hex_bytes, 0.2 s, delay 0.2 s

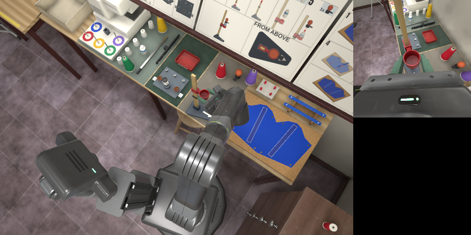R 10 997 417, -52 61 60, 76 -1 65, 44. Base. Camera 1255, -11 95 30, 99 11 0

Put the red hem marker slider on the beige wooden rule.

7667F9874800800800B5D800800800
